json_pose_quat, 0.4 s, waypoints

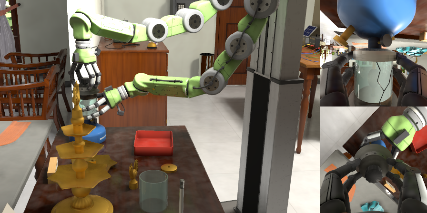R 681 -84 237, 0 0 -100, -66 75 0, 58, tips 19 -37 146, 18 37 146, -18 37 146, -18 -37 146. L 682 -86 133, 93 -3 -37, 2 100 -1, 87, tips 18 53 147, 18 -50 147, -18 -44 147, -18 44 147. Base. Camera 813 1455 633, -26 -92 -30, -96 27 1
{"right": {"position": [0.681, -0.084, 0.237], "rotation": [0.001, 0.351, -0.937, -0.001], "gripper": 0.058, "thumb": [0.019, -0.037, 0.146], "index": [0.018, 0.037, 0.146], "middle": [-0.018, 0.037, 0.146], "ring": [-0.018, -0.037, 0.146]}, "left": {"position": [0.682, -0.086, 0.133], "rotation": [0.560, 0.008, 0.829, -0.010], "gripper": 0.087, "thumb": [0.018, 0.053, 0.147], "index": [0.018, -0.050, 0.147], "middle": [-0.018, -0.044, 0.147], "ring": [-0.018, 0.044, 0.147]}, "base": [0.000, 0.000, 0.000]}

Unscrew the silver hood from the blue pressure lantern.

{"right": {"position": [0.682, -0.085, 0.237], "rotation": [-0.001, 0.740, -0.673, 0.001], "gripper": 0.044, "thumb": [0.018, -0.008, 0.138], "index": [0.018, -0.002, 0.133], "middle": [-0.018, -0.002, 0.133], "ring": [-0.018, 0.003, 0.133]}, "left": {"position": [0.682, -0.086, 0.132], "rotation": [0.559, 0.008, 0.829, -0.009], "gripper": 0.071, "thumb": [0.018, 0.035, 0.147], "index": [0.018, -0.019, 0.144], "middle": [-0.018, -0.022, 0.144], "ring": [-0.018, 0.022, 0.144]}, "base": [0.001, 0.000, -0.001]}
